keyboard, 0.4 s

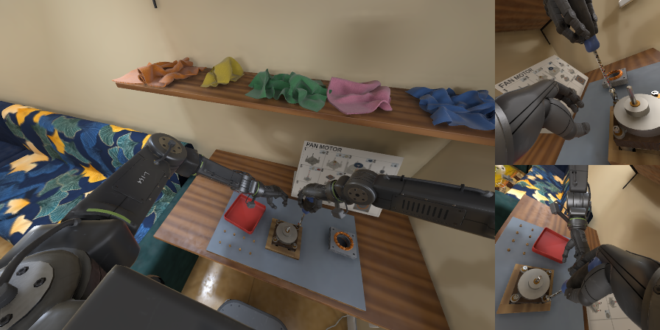R 201 505 296, -3 100 -7, -68 3 73, 20, tips 12 19 104, 20 51 105, 5 53 106, -9 36 47, -18 35 43. L 134 612 365, 39 91 -17, -91 35 -23, 26, tips 12 -20 104, 20 -59 106, 5 -58 105, -8 -34 55, -18 -33 50. Base. Camera 753, 0 71 70, 100 0 0

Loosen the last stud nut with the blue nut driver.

R> d2 w4 e37 x15
